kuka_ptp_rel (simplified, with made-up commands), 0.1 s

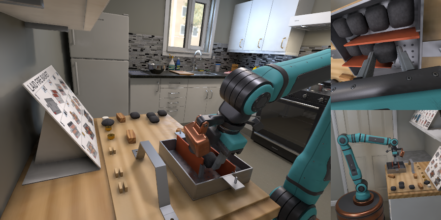R joints -13 -17 120 -18 78 4, 477 26 71, 6 -29 -95, -21 93 -30, 47. Camera 716 420 355, -22 -92 -32, -98 20 7

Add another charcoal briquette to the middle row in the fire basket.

PTP_REL {A1 0.02, A2 0.10, A3 0.28, A4 -0.03, A5 -0.37, A6 0.11}
GRIP(45.0)
